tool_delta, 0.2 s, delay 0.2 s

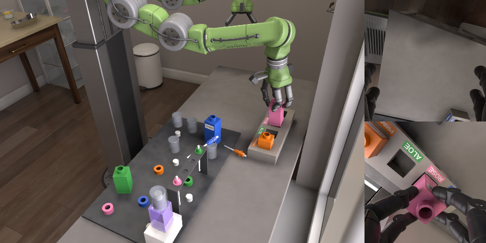R 277 581 857, 12 99 5, -31 -1 95, 17, tips 19 -16 146, 18 17 146, -18 18 146, -18 -17 146. L 222 508 1305, -3 99 -17, 98 0 -17, 126, tips 18 74 147, 18 -74 147, -18 -74 147, -18 74 147. Base. Camera 1453, -4 59 80, 100 6 0

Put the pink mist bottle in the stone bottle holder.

R500500507500504500485t499515494i501477490m501476490r501522491 L500500500 B500500500
